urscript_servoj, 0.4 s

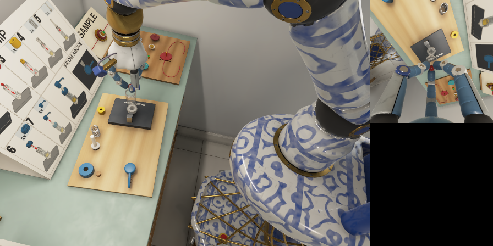R joints -33 39 -45 96 32 58 21, 547 10 147, 1 0 -100, 72 -70 0, 9, tips 0 -12 146, 11 6 146, -11 6 146. Torso joints 537. Base. Camera 310 412 653, 10 -56 -82, -93 -33 12
servoj([-0.5711, 0.6799, -0.7798, 1.6794, 0.5537, 1.0076, 0.3723])
rq_move(239)
set_thumb([0.000, -0.012, 0.146])
set_index([0.011, 0.006, 0.146])
set_middle([-0.011, 0.006, 0.146])
set_torso([0.537])
set_base([0.000, 0.000, 0.0000])

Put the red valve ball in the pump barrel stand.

servoj([-0.5692, 0.6876, -0.7746, 1.6799, 0.5575, 1.0023, 0.3722])
rq_move(255)
set_thumb([0.000, -0.004, 0.143])
set_index([0.001, 0.001, 0.141])
set_middle([-0.001, 0.001, 0.141])
